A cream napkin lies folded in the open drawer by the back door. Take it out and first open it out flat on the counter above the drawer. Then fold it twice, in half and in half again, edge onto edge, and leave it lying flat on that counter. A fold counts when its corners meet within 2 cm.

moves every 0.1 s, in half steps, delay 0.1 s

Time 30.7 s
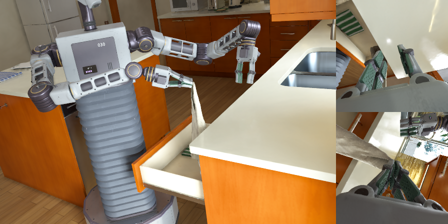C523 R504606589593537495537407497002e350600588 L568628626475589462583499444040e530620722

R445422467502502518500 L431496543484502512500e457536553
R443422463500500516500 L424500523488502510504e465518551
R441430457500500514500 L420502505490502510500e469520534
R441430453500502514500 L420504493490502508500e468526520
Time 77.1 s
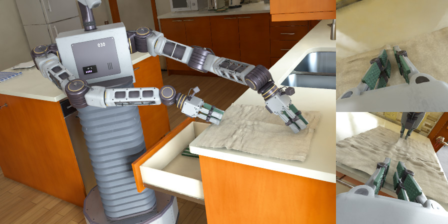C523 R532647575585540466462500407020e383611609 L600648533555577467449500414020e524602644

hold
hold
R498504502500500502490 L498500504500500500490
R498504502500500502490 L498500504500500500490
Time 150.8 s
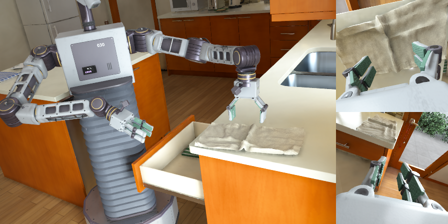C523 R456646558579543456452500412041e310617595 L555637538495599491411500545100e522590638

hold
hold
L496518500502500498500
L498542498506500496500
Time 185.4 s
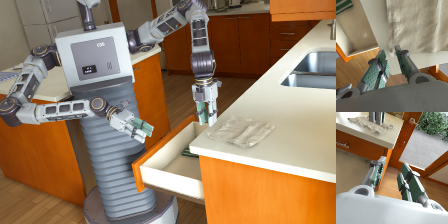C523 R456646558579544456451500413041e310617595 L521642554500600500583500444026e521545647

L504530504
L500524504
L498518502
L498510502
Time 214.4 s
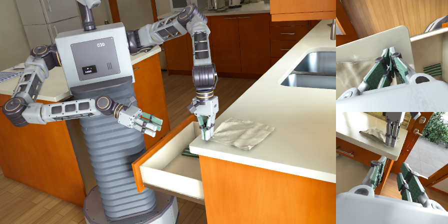C523 R467641558585538462459500409040e318617593 L518649542496600495417500556001e520554640

hold
hold
hold
L492496506
L486496510500502500512
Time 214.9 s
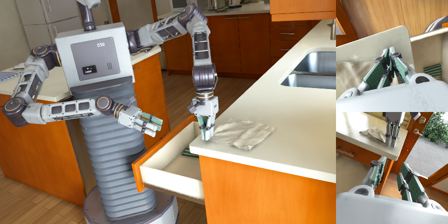C523 R467641558585538462459500409040e318617594 L518649542496600495417500556001e520554640

L490498508
L494500504
L490500506
L484500512
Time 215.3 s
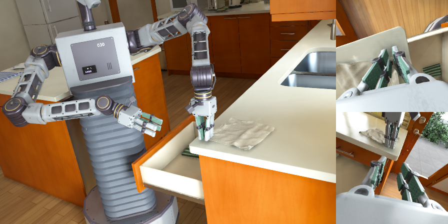C523 R467641558585538462459500409040e318617594 L516650543496600495417500556014e520554641

L484502512
L488498510
L494474508
L504448510500498500497
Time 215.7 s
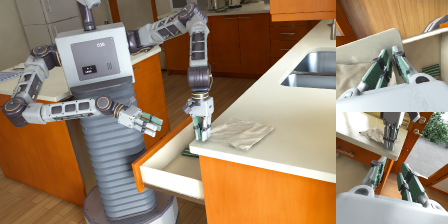C523 R467641558585538462459500409040e318617594 L514649545496600495417500556014e521552642

L528440522
L553448535
L559466537500500500500
L546480529
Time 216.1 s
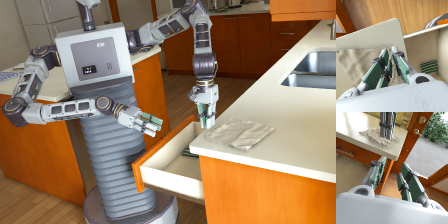C523 R467641558585538462459500409040e318617593 L523639551496600494417500556011e526549651

L524492518
L506494506500500500503
L498496502500500498503
L496496502500500498503
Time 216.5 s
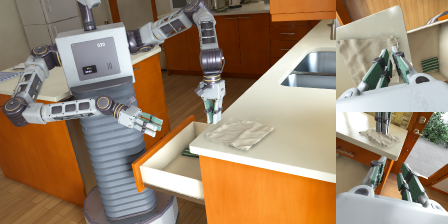C523 R467641558585538462459500409040e318617594 L527638553496600494417500556014e527549653

L496496502500500500495
hold
hold
hold
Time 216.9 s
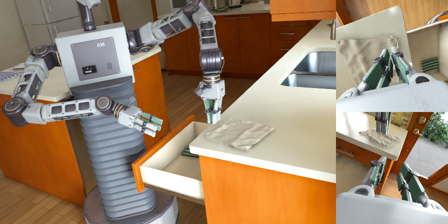C523 R467641558585538462459500409040e318617593 L527638553496600494417500556008e527549653

hold
L490508478498496500512
L483520454496492500527
L477528436494490500500
L475530434494488500514
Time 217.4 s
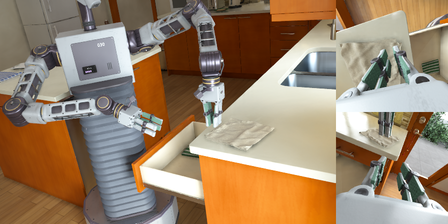C523 R467641558585538462459500409040e318617594 L525641546496600492415500553034e523552645

L481526450494490500500
L488518472496494500500e473516464
L494514488e478508474
L496512496498498498500e482504480
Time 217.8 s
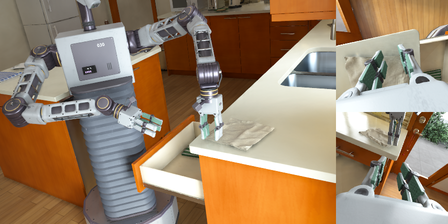C523 R467641558585538462459500409040e318618593 L522647536496599490412501547040e518555637

L498516502e486506482
L498514502e486506484
Le490506488
L498504502
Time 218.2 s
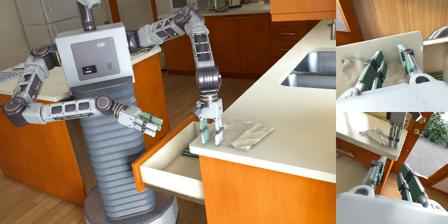C523 R467641558585538462459500409040e318618594 L522650536497599489412502547040e516554636

hold
hold
L498504504500502500504
L496504504500504500508
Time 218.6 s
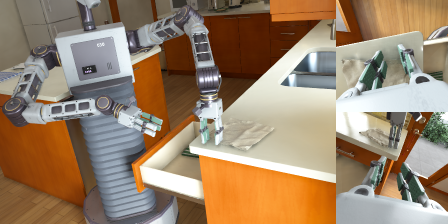C523 R467641558585538462459500409040e318617594 L522650536497599489412502547040e515554636

L496504504498506500500
L496504504498506500503
L498504504500504500500
L498504504500504500500
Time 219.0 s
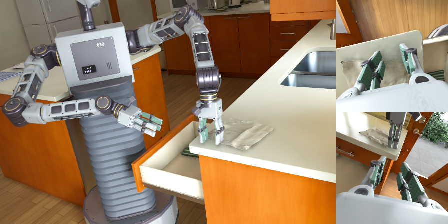C523 R467641558585538462459500409040e318617593 L521650536496599489414502550051e516555636

hold
hold
L498482504
L498460508500500500505
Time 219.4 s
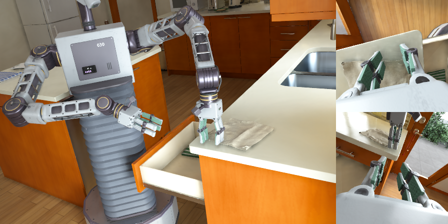C523 R467641558585538462459500409040e318617594 L521650536496599489414502551051e516554636

L500440516e502472516
L502430530500500500514e506462526
L505418542
L507414548500500500505
